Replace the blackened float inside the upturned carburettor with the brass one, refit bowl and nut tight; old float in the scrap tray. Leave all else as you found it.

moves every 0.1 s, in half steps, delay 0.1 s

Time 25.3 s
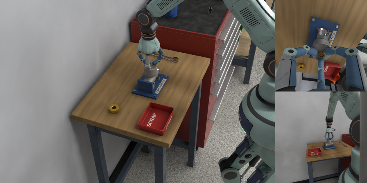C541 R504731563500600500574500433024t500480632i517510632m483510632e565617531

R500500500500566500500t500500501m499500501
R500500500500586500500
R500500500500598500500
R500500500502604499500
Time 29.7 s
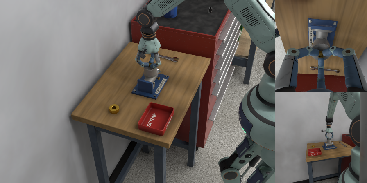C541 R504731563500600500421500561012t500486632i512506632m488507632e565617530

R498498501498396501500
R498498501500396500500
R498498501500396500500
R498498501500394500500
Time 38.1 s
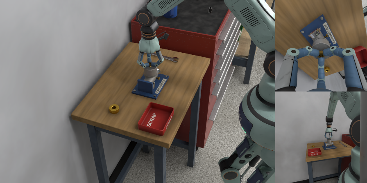C541 R504731563500600500508500400012t500486631i513506632m488507632e566617530

R519466494500500500500
R551476487500496500500i490495493m509493493
R583498479500492500500
R586532478500492500500
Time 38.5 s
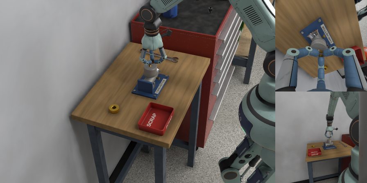C541 R512726561500600500510500401012t500486632i512507632m488507632e574610527

R574560481499492498500
R559582485499492498500
R547592488500492500500
R539588490500492500500
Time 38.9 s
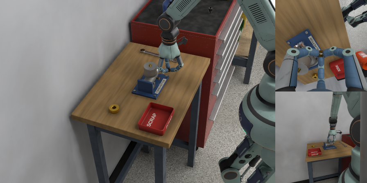C541 R527740557500600500516500401012t500486632i512507632m488507632e573611529

R532576493500492500500
R520556496
R510540498
R504532498
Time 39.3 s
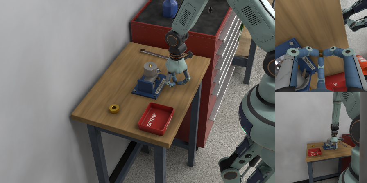C541 R533755556500600500520500402012t500486632i512507632m488507632e566617533

R501528497
R500518500
R500506500t500505497i493495495m507495495
Rt500502500i497498498m503498498
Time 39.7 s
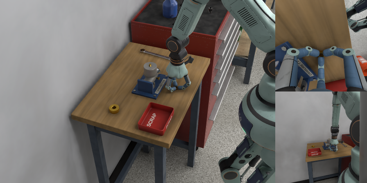C541 R533760556500600500520500402012t500486631i512507632m488507632e564619534

Rt500499501i501500500m499500500
Rt500496501i503501500m497501500
Rt500494501i504502500m496502500
Rt500490502i508504500m493504500
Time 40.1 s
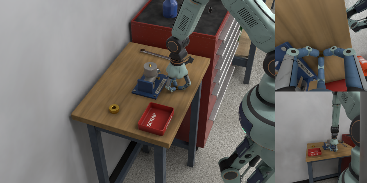C541 R533760556500600500520500402016t500484632i514508632m486508633e564620534

Rt500494501i506504500m493504500
Ri504502500
Rm498501500
hold
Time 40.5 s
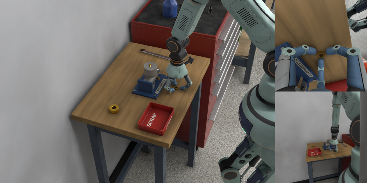C541 R533760556500600500520500402031t500477633i520511632m479512633e564619534

Rm501500500
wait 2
R498476501t500491501i509506503m491505503
R498448501t500487508i517510514m483510514
R493426503t500481514m484509513
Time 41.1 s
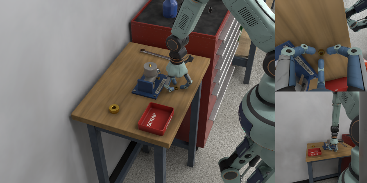C541 R533755556499600500520500402046t500470635i527516637m473516637e567616532

R486416504i511506509m489506509
R482408504i504502503
R478406505
R467414510
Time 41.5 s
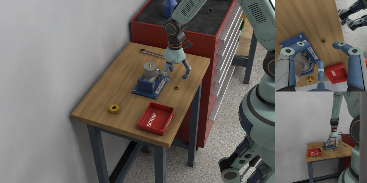C541 R529735557499600500520500402072t500457647i538522646m462522646e578607526

R453422512
R433448516
R417476521
R414504522
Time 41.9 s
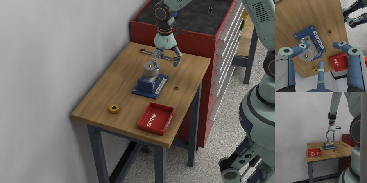C541 R516723560500600500520500402072t500456647i538522647m462522646e576608526

R422524521
R449542513
R478552505
R494544502
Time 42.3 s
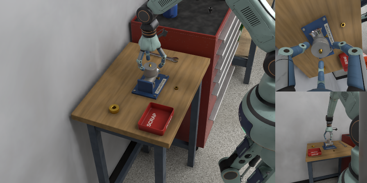C541 R504731563500600500520500402072t500456647i538522647m462522646e565617531

R500534500
R502520499
hold
hold
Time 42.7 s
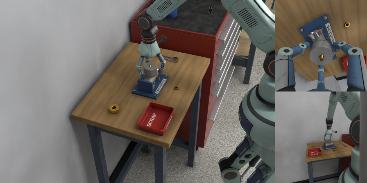C541 R504736563500600500520500402072t500456647i538522647m462522646e564619531

Rt500504495i496498494m505497494
Rt500505494
Rt500504494i496498494m504498494
Rt500504494i496498494m504498494
Rt500505494i496498494m504498494
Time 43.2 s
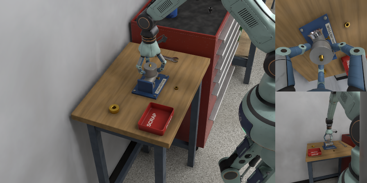C541 R504736563500600500520500402061t500461641i533519640m467519640e564619531

Ri496498494m504498494
Rt500502500i499499500m501500500
Rt500501503i495497500m505497500
Rt500506502i490494499m509495499
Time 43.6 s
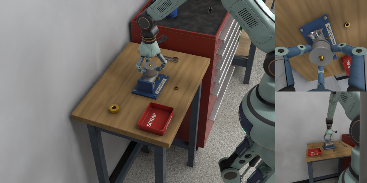C541 R504736563500600500520500402056t500464637i531518636m469518636e564619531

Rt500508500i487493496m512493496
Rt500509498
hold
hold
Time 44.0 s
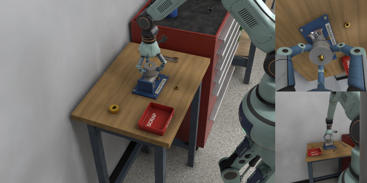C541 R504736563500600500520500402053t500465640i530517637m471517636e564619531

R498476501
R498452501i489493496
R500438500
R498436501499498498500
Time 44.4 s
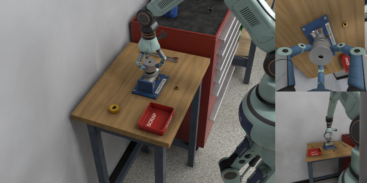C541 R504727563499600500520500402053t500465640i530517637m471517636e567615530

R479440502499492498500
R457454506500486500500
R433478507500476500500
R419502509500470500500t500509497i489494496m510494497
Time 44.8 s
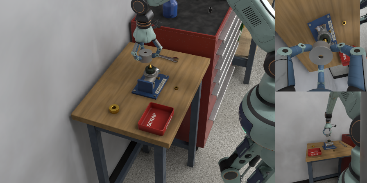C541 R496717564500600500531500405053t500465640i530517637m471517636e565617530

R419528509500466500500
R430548509500466500500
R444566507501466502500
R454580505501466502500
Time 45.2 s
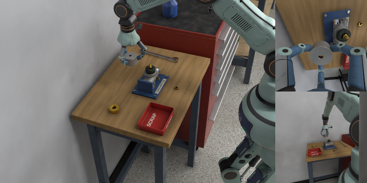C541 R480727566501600500554500416053t500465640i530517637m471517637e553631534

R460586504501468502500
R463586505501468502500
R471572504499474503500
R479560502498480501500
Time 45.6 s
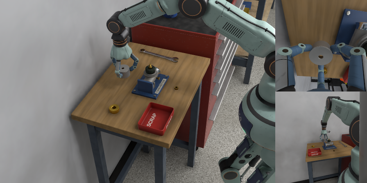C541 R472745567500600500572500430053t500465640i530517637m471517637e544645536

R487542501501488502500
R494534501501494502500
R498528501t500510496i489494497m510495497
R500526500
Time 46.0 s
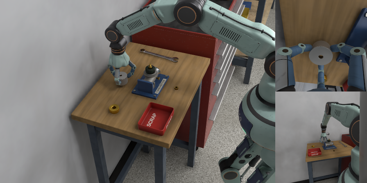C541 R470753567500600500576500435053t500465640i530517637m471517637e542651537

R500514500
R500506500t500508496i492495497m508496497
Rt500502499i497498499m503498499
R500500500t500498502i501500501m499500501
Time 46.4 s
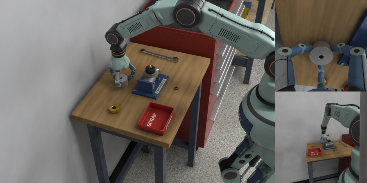C541 R470755567500600500576500435054t500465639i530518638m470518637e541652537

Rt500496504i503501504m497501504
Rt500495506i504502507m496502507
Rt500493507i506504509m493504509
Rt500495504i504502505m495503506
Rt500497501
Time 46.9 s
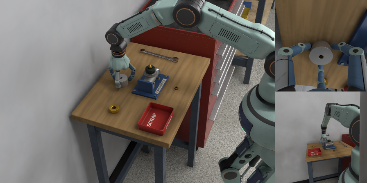C541 R470755567500600500576500435069t500458647i537522646m463521646e541652537

Ri501500500
hold
hold
hold
R500478500t500505494i496498494m504498494
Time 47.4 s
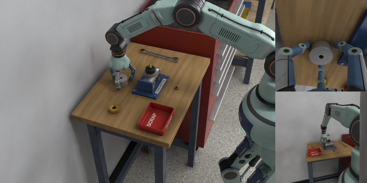C541 R470755567500600500576500435072t500456647i538522647m462522647e541652537

R500454500
R506436499500504500500t500504494i496498494m503498494
R517426499500508500500t500504494i496498494m503498494
R530420498500516500500t500504497i499499500m501499500
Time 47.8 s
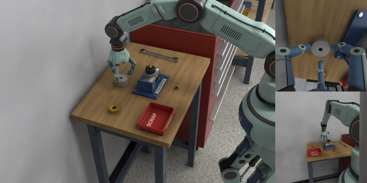C541 R472742567499600500574500433060t500462639i532519640m467519640e545644536

R541418495499526498500t500504500i495497499m505497499
R551420493499530498500t500501499i499499498m502499497
R558426492499530498500t500501501i497498498m503498498
R568444492499530498500t500503500i494496497m507496497
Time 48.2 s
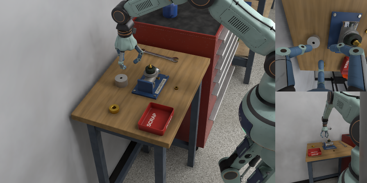C541 R483725566499600500558500419052t500465638i529517637m471517637e555628533

R579468492499530498500t500500499i501501499m499501499
R581496491501530497500t500501499i499500499m501499499
R572518490502526499500t500498499i504502500m496502500
R551526493500520500500t500499499
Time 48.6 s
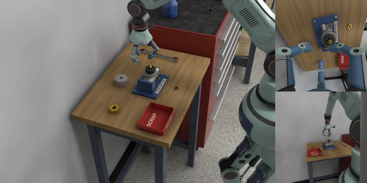C541 R499723564499600500539501408050t500466637i528516636m472516636e566616530

R533524496499512498500t500499499i502501500
R517516499499506498500m499501500
hold
hold
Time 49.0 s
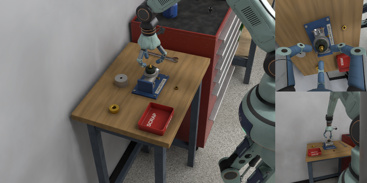C541 R504726563500600500533500406053t500465636i530517636m470517637e567615530

hold
R500518500
R502536499
R502544499
R500542500
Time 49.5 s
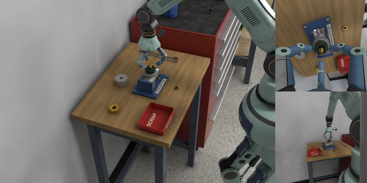C541 R504731563500600500533500406053t500465636i530517636m470517637e565617531

R500534500
R500524500
R500512500
hold
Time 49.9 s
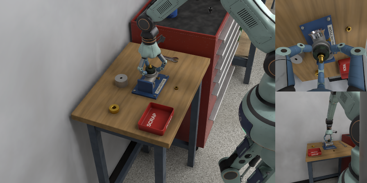C541 R504738563500600500533500406053t500465636i530517636m470517637e563620532

hold
Rt500505496i496498496m504498496
hold
hold
Ri497498499m503498499
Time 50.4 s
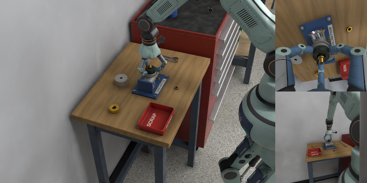C541 R504738563500600500533500406045t500470633i527515633m473515633e563620532

Ri495497500m505497500
Rt500501500
Rt500497502i499500500m501500500
Rt500500501i497499498m503499498
Rt500502499i494497496m506497496
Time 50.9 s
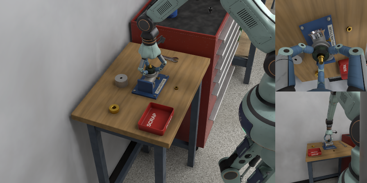C541 R504738563500600500533500406042t500469634i524514633m476514633e563620532

Rt500505498i492496496m508496496
Rm507496496
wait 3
R500476500
R500452500
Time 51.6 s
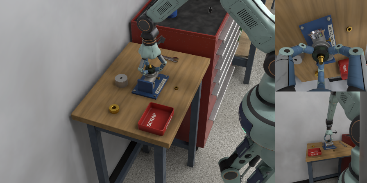C541 R504736563500600500533500406039t500471633i523513632m477513632e564619531

R499438498
R500438491499502498500
R502458460497504493500
R506484428495506489500
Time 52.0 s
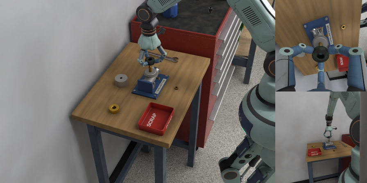C541 R505724559502600499532499405039t500470633i523513632m477513632e568614528

R508496407496508486500
R510498402495510485500
R510500402493510483500
R509504405494510485500
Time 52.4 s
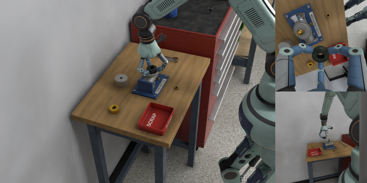C541 R507724539512599495525492403039t500470633i523513632m477513632e567613520

R508508403494510485500
R508514403493510483500
R507532412495510483500
R507550421495510483500
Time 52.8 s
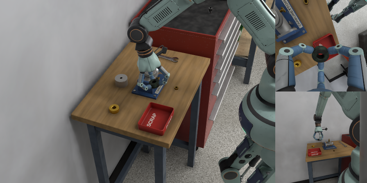C541 R509728518523597490516486402039t500470633i523513632m477513632e563616513

R505564437495510485500
R503570451496508486500
R504560463495506489500
R503542477497504493500
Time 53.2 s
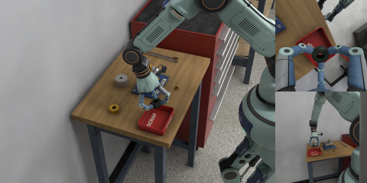C541 R510741506533593486509482402039t500470633i523513632m477513632e553625510

R502522488m507498498
R500506496
hold
hold
